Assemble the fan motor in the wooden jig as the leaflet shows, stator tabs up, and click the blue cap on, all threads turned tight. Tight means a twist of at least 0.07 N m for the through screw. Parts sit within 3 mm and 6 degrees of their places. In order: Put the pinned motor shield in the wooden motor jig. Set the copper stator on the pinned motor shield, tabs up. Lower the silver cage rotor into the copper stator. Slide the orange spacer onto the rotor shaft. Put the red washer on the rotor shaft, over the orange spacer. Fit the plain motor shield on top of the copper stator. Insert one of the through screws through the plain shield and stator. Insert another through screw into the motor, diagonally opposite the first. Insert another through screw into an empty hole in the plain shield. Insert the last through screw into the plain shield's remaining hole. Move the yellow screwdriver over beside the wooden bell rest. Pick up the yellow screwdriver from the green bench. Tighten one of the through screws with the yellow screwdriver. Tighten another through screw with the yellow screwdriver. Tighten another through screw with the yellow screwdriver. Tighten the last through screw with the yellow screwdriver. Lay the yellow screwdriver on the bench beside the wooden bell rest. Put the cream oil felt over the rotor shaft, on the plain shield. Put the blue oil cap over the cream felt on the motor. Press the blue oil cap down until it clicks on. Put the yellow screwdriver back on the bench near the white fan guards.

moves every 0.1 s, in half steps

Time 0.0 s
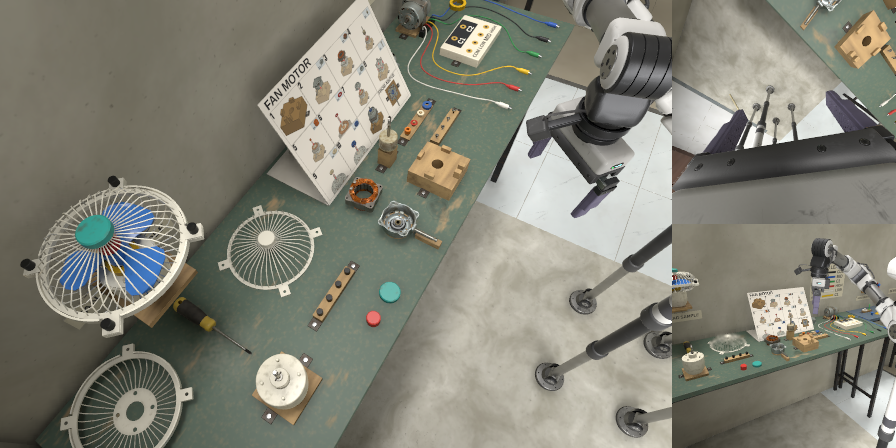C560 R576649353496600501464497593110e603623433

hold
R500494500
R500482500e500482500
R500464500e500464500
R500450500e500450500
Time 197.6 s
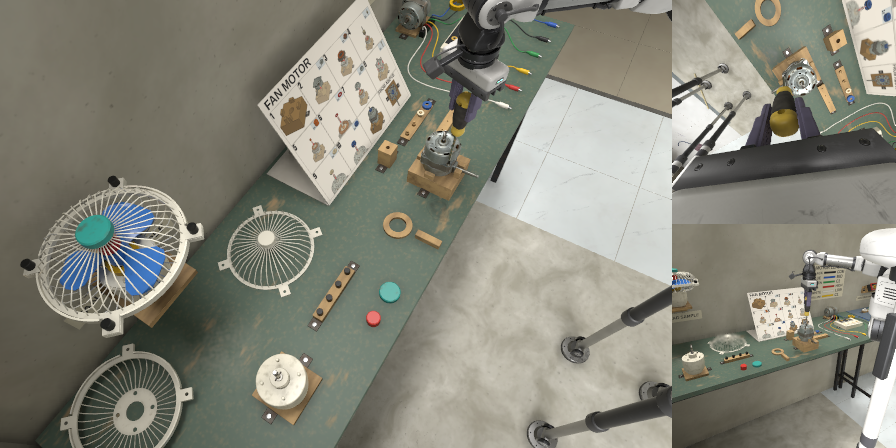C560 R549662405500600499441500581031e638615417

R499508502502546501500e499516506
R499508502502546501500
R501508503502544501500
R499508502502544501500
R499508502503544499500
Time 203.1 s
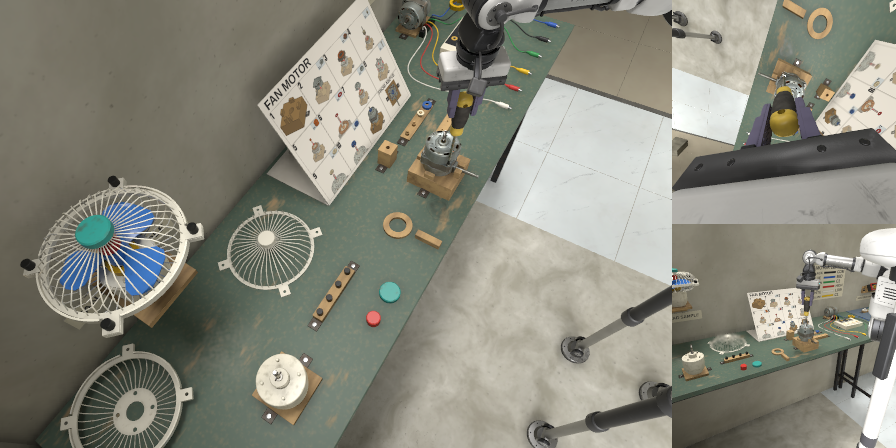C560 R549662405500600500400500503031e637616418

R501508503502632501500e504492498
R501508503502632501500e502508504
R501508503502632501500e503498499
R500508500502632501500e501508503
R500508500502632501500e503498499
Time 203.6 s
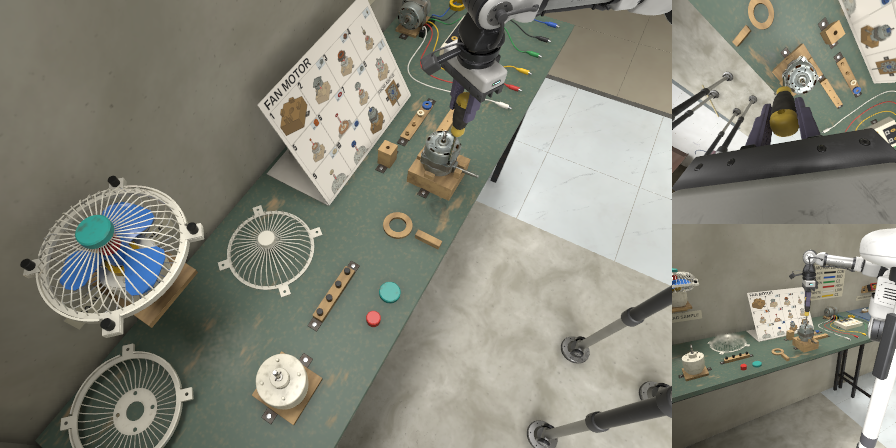C560 R549662405500600499458501591031e638616418

R500508500503626499500e500498500
R499508502502598501500e501506503
R499508502502568501500e501508503
R501508503500550500500
R499508502500546500500
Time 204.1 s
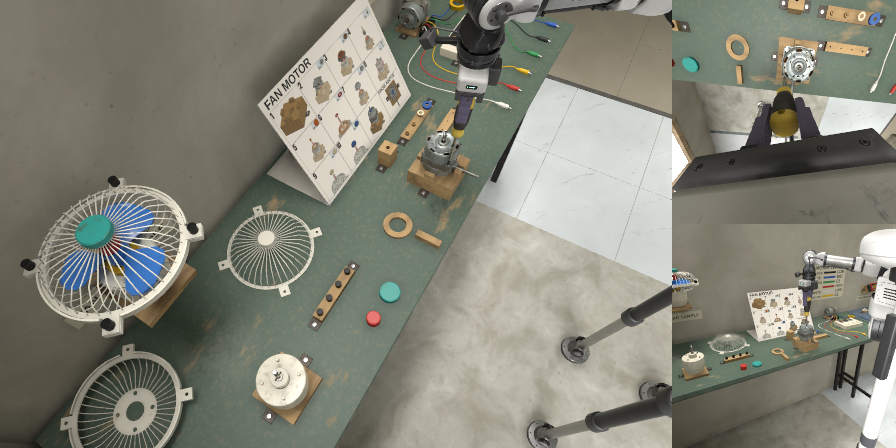C560 R549662405500600499525501597031e637616418

R500508500503546499500
R500508500503550499500e499504502
R499508502502578501500e500508504
R499508502500608500500e499512506
R499508502500626500500e499502502
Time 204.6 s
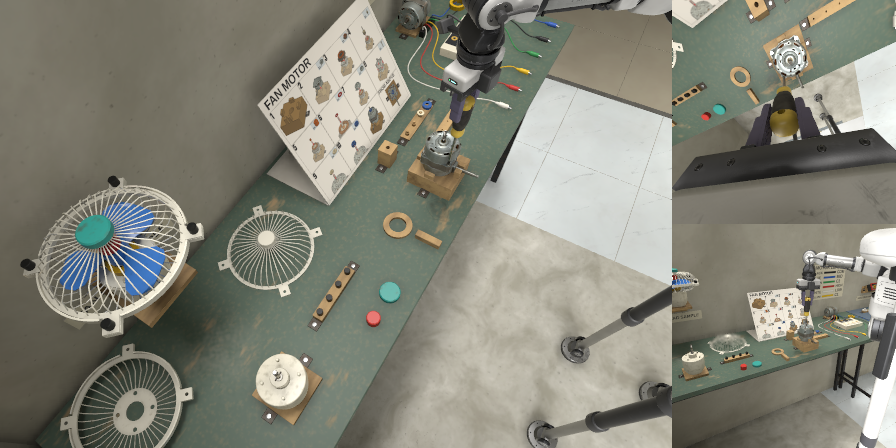C560 R549662404500600499579501562031e637615418

R500508500502630501500e499506502
R499508502500632500500e500502500
R499508502500628500500e502492497
R499506502500600500500e500498500
R500506500503568499500e498510503
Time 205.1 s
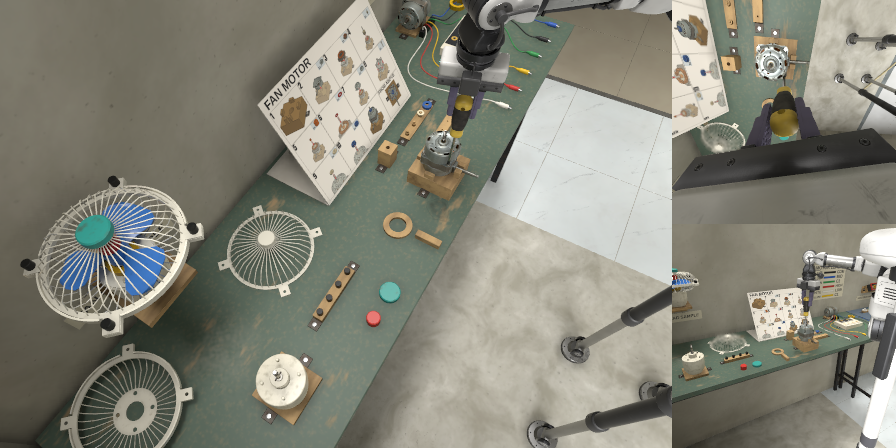C560 R548662404500600499595500470031e638615417

R499500502500482500500e503498499
R499500502
hold
hold
hold
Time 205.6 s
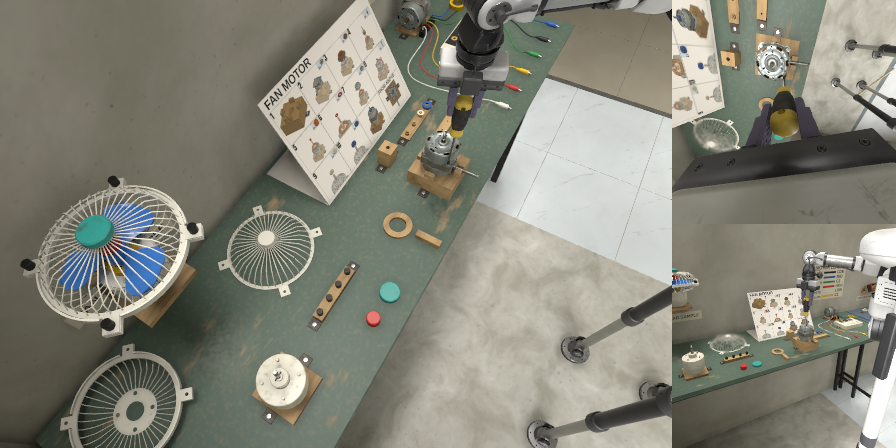C560 R548662405500600499598500483031e638615417

R500504500500522500500e499504502
R500506500500544500500e496518507
R500506500500562500500
R499506502500566500500
R499506502500548500500
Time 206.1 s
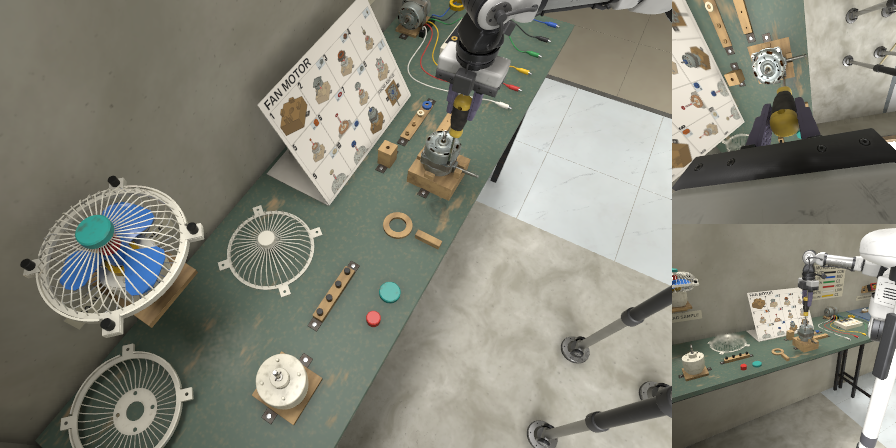C560 R548662405500600499584500445031e637615417

R500506500500524500500
hold
hold
R500504500500492500500
R500500500500486500500
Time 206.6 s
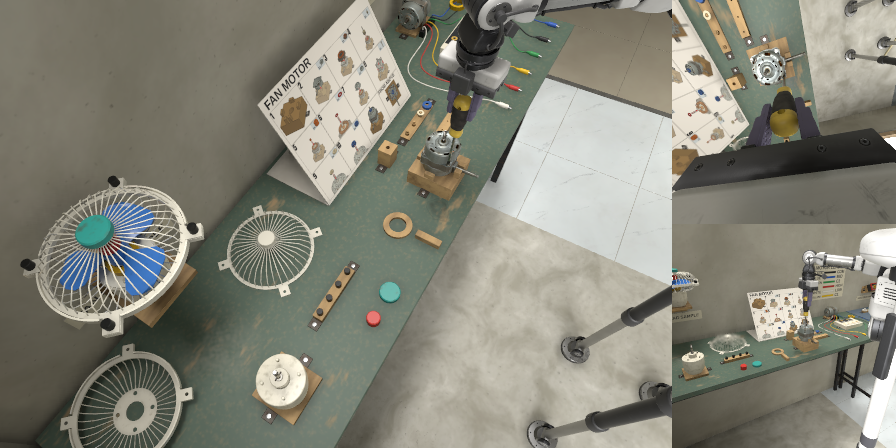C560 R548662404500600499583500444031e638614417

R500492500500488500500
R500484500500490500500e496506502
R500480500500464500500e495510504
R498480499500432500500e492518507
R499482497500410500500
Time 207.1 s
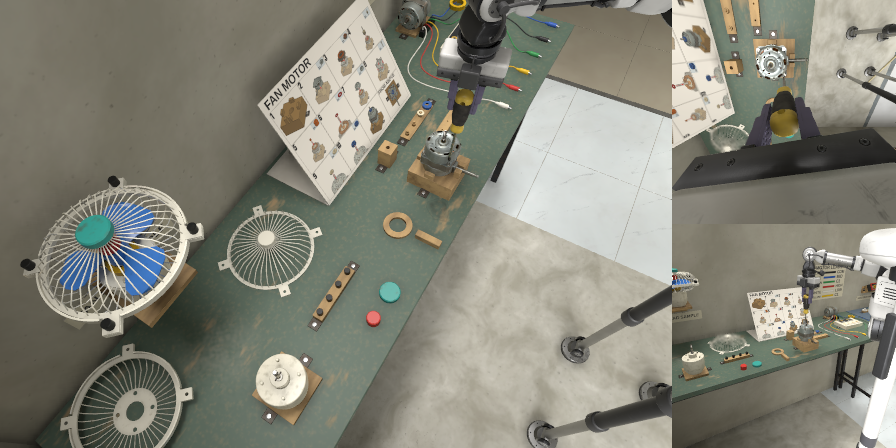C560 R548658404500600499597500475031e637616418

R499482497500404500500
R501482498500398500500
R500482500500392500500
R494484503500388500500
R484488507500386500500e483502497
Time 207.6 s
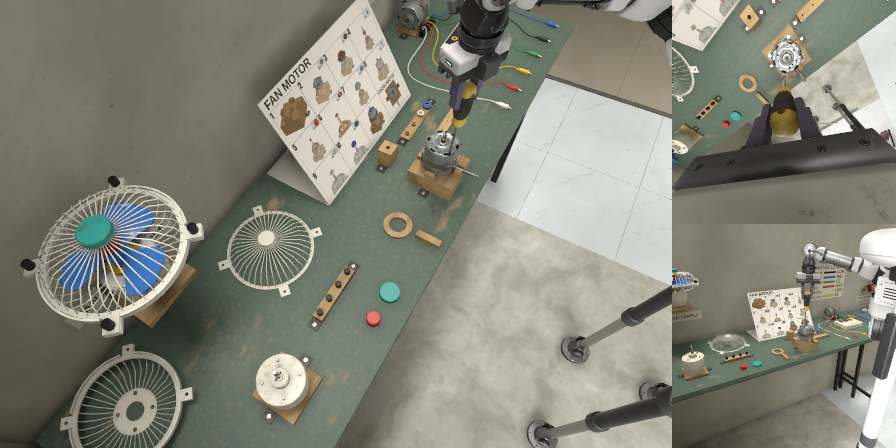C560 R548654404500600499579501561031e634621419

R478492511500382500500e477500496
R476494514502380501500e478494494
R473494515500378500500e478496494
R473494515500376500500e475502495
R474496513500376500500e476496493
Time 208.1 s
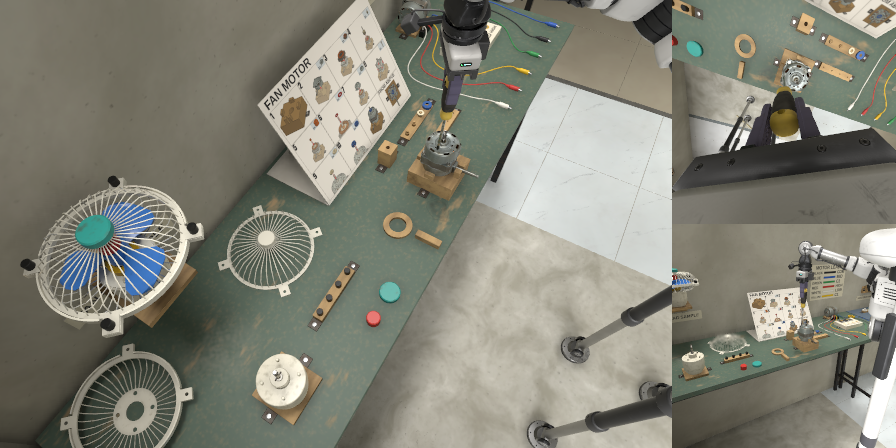C560 R541653408500600499487501599031e628621418

R478500515500376500500e480500495
R481502512500374500500e481504496
R482506511500374500500e486500497
R482508511500376500500e486502497
R481506510500378500500e482510499
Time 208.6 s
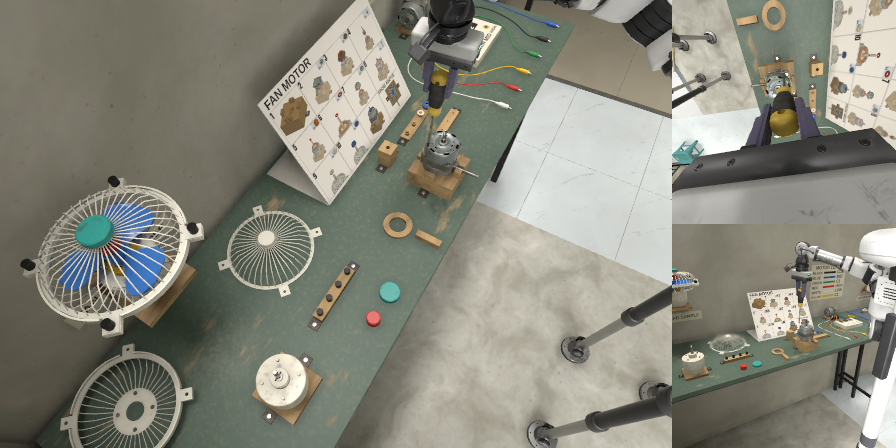C560 R536654411500600500407501536031e623621417

R483508509500380500500e486502497
R486508508500384500500e490498497
R493510505500386500500e496508500
R497512501500388500500e498514503
R502514501500394500500e506498501
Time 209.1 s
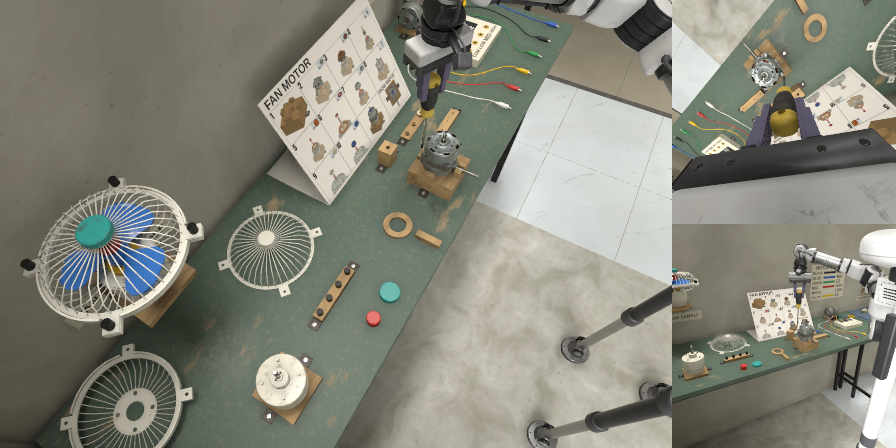C560 R534657412500600500419500441031e621623417

R502512501501398498500e506498501
R503512499501404498500e502508504
R501514498500412500500
R500510500500444500500
hold
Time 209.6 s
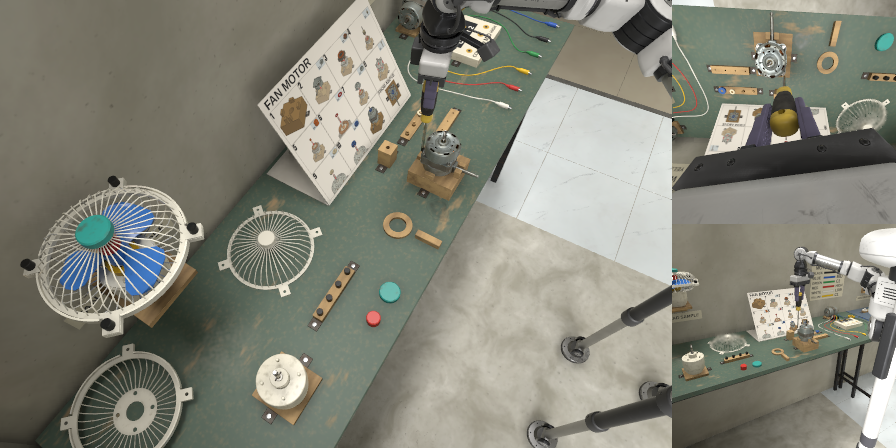C560 R534660412500600500473500404031e622625418

hold
R500498500500500500500
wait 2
R504500500
R509502500
R509506500
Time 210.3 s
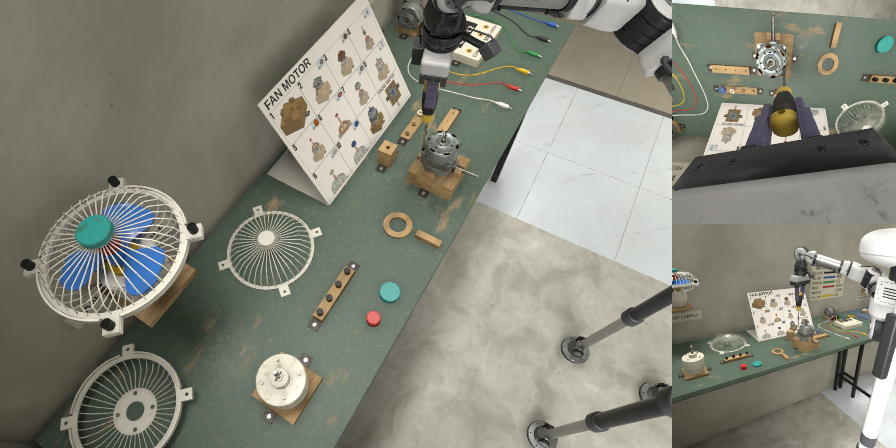C560 R535660412500600500473500404031e622625418

R504510500
R500512500
R500512500500508500500
R500508500500548500500
R502508501500594500500
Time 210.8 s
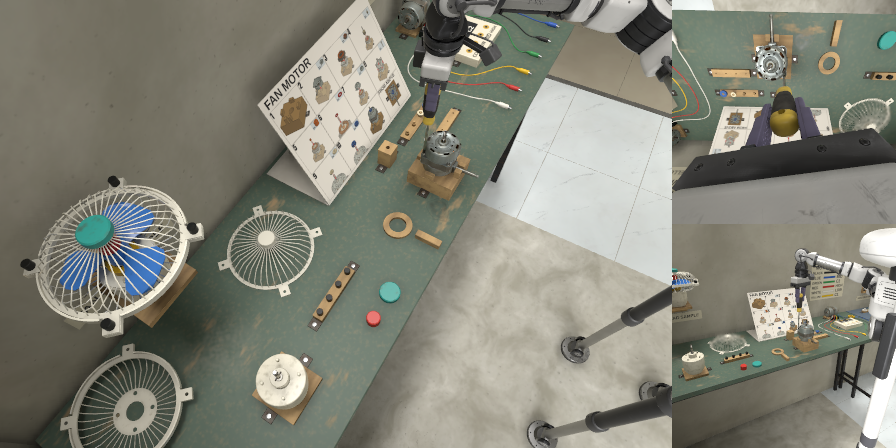C560 R536661412500600500463500407031e623625418

R501508503500620500500
R502506501500626500500
R502506501500628500500
R500506500500624500500
R500506500500596500500
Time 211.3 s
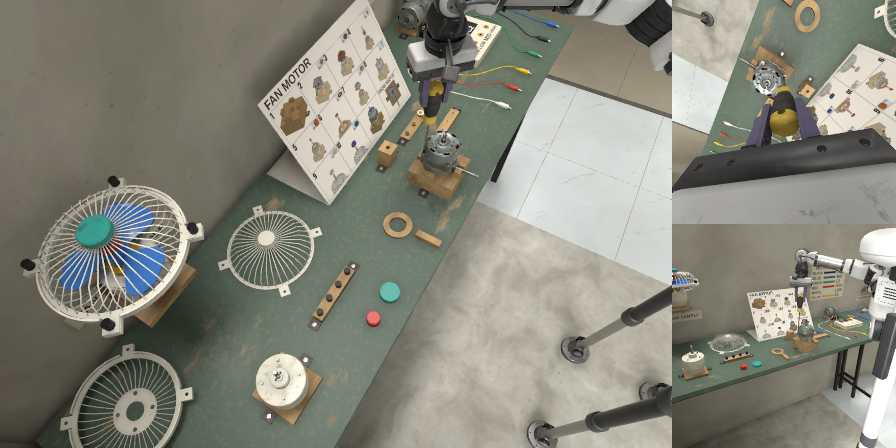C560 R536661412500600500401500487031e625620417

R499506502500566500500
R502506501500548500500
R501506503500544500500
R500506500500542500500
R499506502501548498500
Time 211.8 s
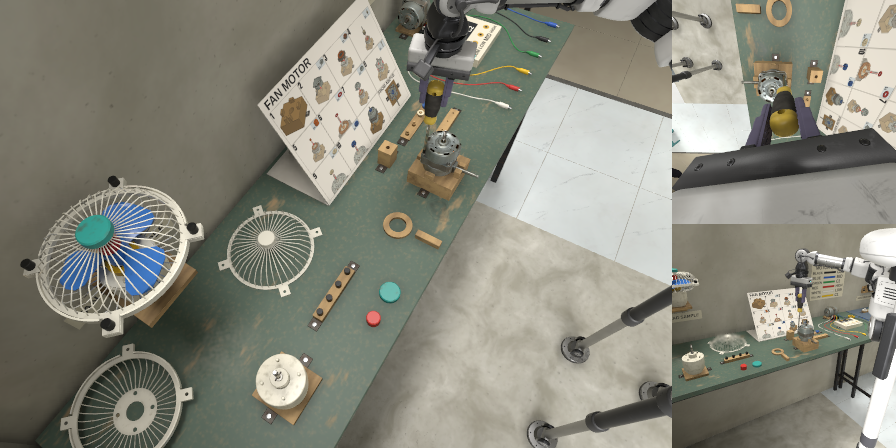C560 R536661412500600500406500533031e625618416

R500506500501574498500
R502506501500604500500
R502506501502624501500e504492498
R502506501502628501500
R500506500501628498500e499506502
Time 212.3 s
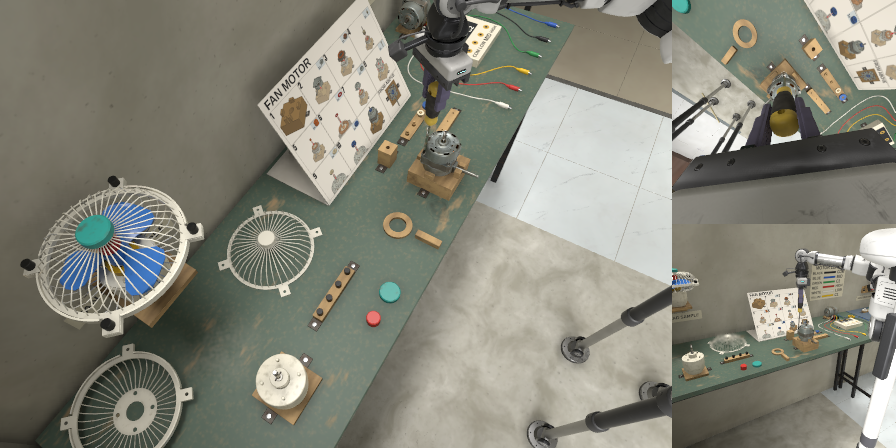C560 R536661412500600500463500593031e626615415

R502506501500622500500
R502506501501596498500
R502506501501566498500
R500506500501548498500e497504501
R501506503501544498500e496520507
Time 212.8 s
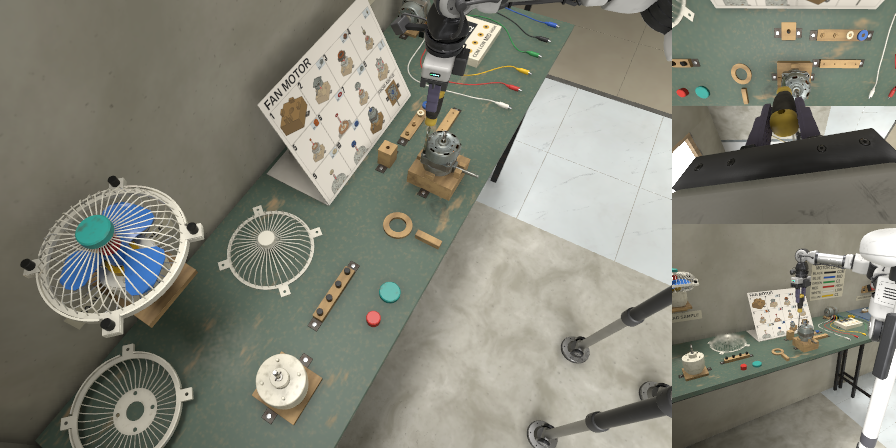C560 R536661412499600500536500593031e626614415

R501506503501544498500
R501506503501548498500
R502506501501574498500e500490496
R502506501501606498500e497504501
R500506500501624498500
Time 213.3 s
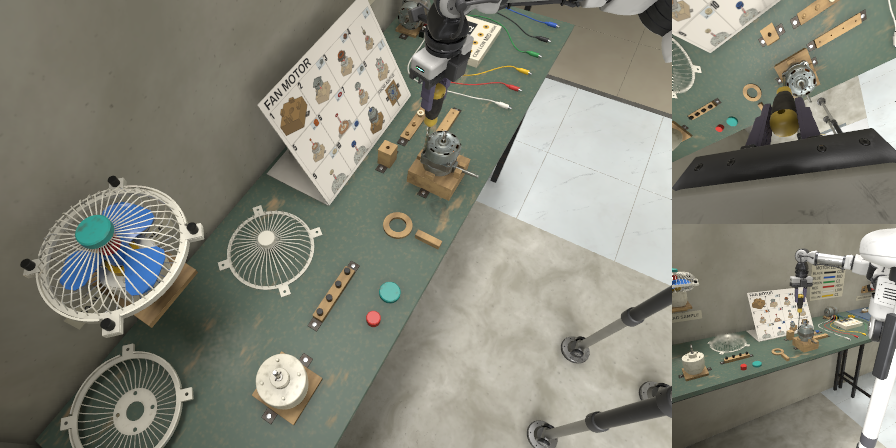C560 R536661412499600500581501559031e626615415

R500506500501628498500e495506502
R500506500501628498500e496506502
R501506503500622500500
R501504503498596499500
R502502501501566498500e497506501
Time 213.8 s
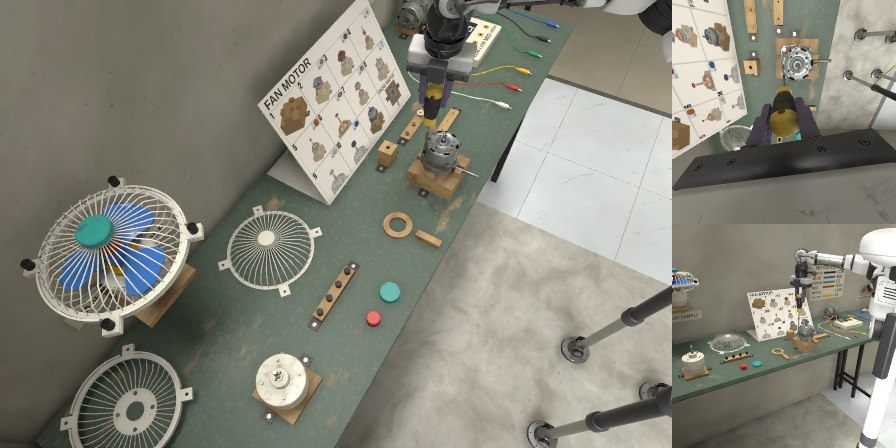C560 R536661412499600500593501463031e626614415

R500500500501548498500e493518505
R502500501499544497500
R501498503498542499500
R502496501500532500500
R501496498501476498500
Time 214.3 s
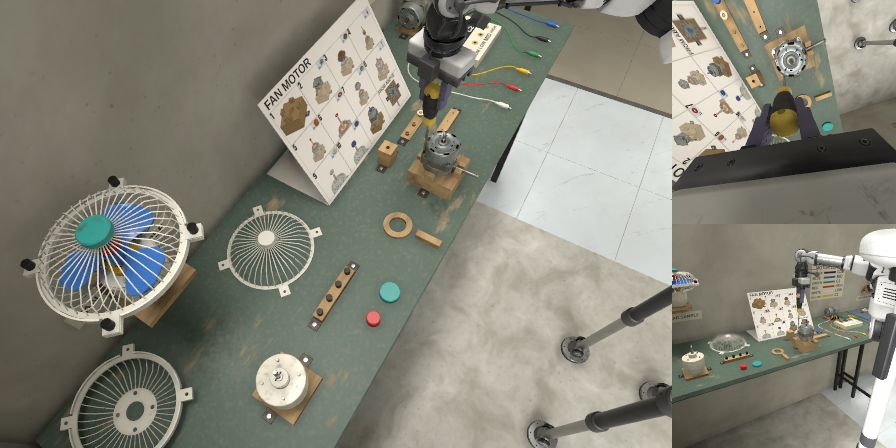C560 R536661412499600500573500432031e626615415

R501496498501416498500
R501500498499378497500
R502500501499372497500
R502500501501372498500
R502500501501372498500
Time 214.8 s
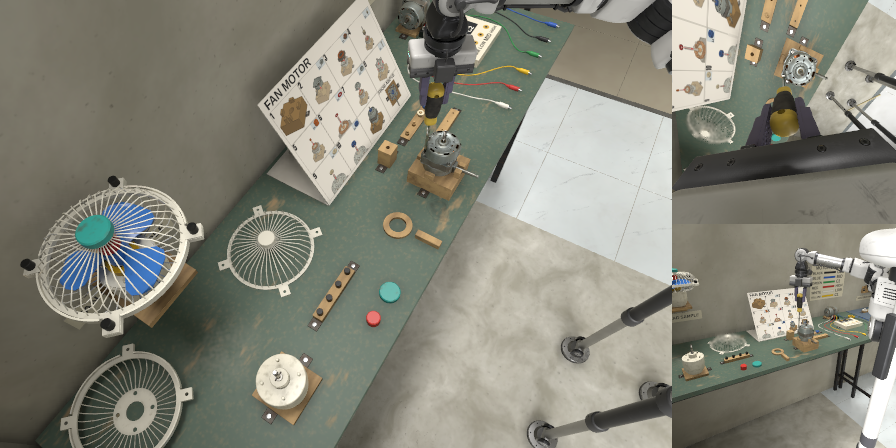C560 R536661412500600500599500516031e625620417

R500500500499370497500
R500500500499370497500
R502500501501372498500
R502500501500372500500e502510504
R502500501499372497500e501492498
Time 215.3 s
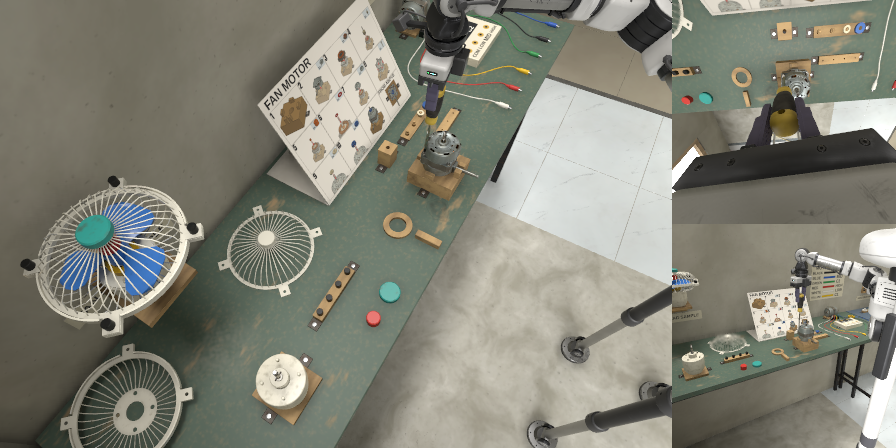C560 R536661412500600501529499596031e624625418

R499500502499370497500
R500500500501370498500
R500500500499370497500e501496498
R499500502498372499500
R499500502498372499500
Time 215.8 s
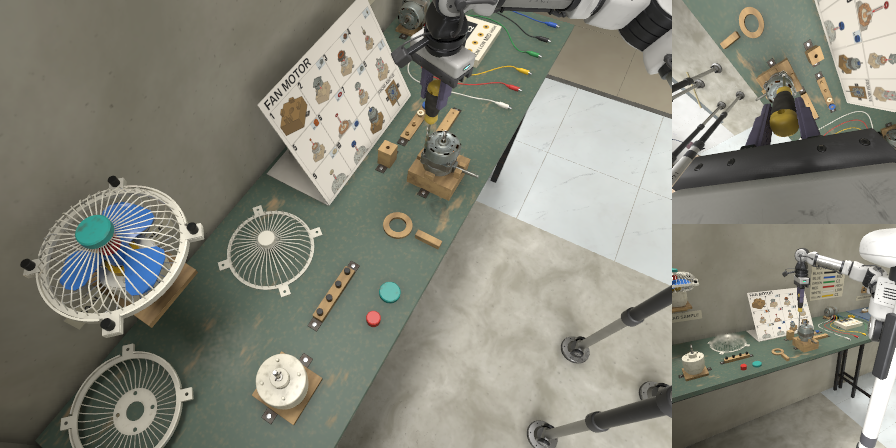C560 R536661412500600500427500568031e624624418

R500500500500372500500e502502501
R498500499501370498500e502488497
R500498500501370498500
R498500499501370498500
R498500499498372499500e501494498
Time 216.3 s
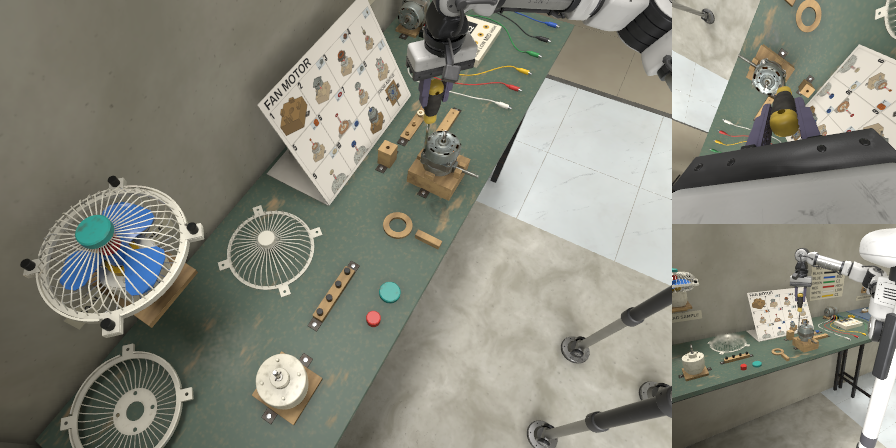C560 R536661412500600501407500464031e623625418

R498500499498372499500
R500502500500372500500
R500508500501378498500
R500508500501420498500
hold
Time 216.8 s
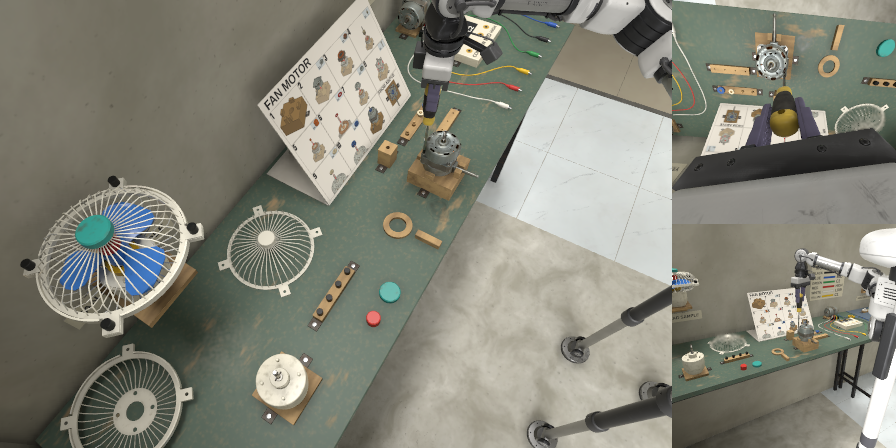C560 R536661412500600501479501402031e623627419

R500506500500494500500
hold
hold
R499506502500550500500
R501508503500600500500
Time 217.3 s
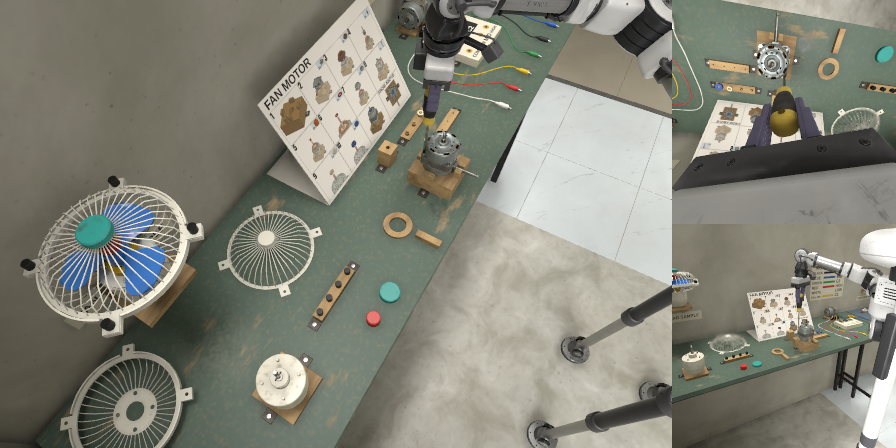C560 R536661412500600501473501404031e623627418

R501508503499628502500
R501506503499630502500e510474494
R501506503500632500500
R500506500500632500500
R502506501502632501500
